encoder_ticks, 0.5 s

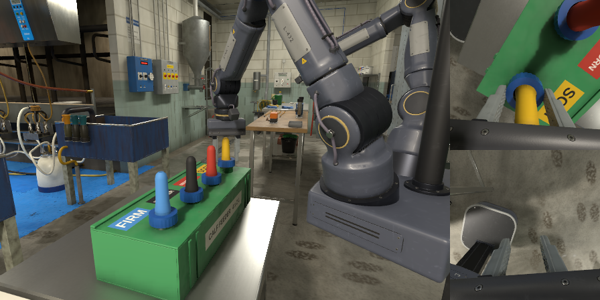R joints 2 16 9 105 -25 64 -4, 422 -220 256, 0 0 -100, 41 -91 0, 42. L joints -6 27 -8 108 -22 46 166, 434 231 160, 0 0 -100, 48 88 -1, 53. Torso joints 582. Base. Camera -215 736 382, 77 -59 -23, -61 -79 0
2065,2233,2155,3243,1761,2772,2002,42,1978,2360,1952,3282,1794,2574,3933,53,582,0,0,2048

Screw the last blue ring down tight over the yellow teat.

2065,2233,2155,3241,1761,2774,2001,42,2018,2366,1998,3284,1765,2571,3565,44,581,0,0,2048
